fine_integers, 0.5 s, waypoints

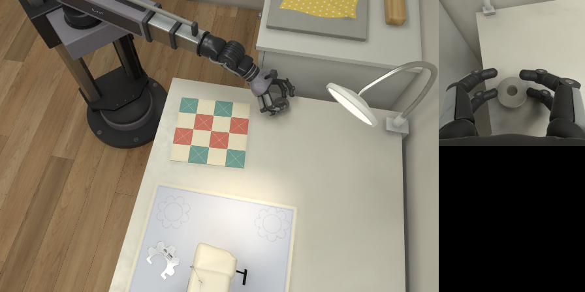R 785 386 23, 74 40 -55, 47 -88 0, 33, tips 18 -30 137, 18 19 128, -18 33 132, -18 -33 132. Camera 1199 -146 1060, -36 23 -91, 56 83 -1
78488,38633,2325,-24949,-6259,-13492,3332,1842,-3018,13714,1842,1914,12768,-1842,3251,13169,-1842,-3258,13187

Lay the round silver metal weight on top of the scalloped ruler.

78315,38536,4350,-24138,-6077,-14606,3313,1842,-3051,13755,1842,1881,12753,-1842,2276,12908,-1842,-2219,12924
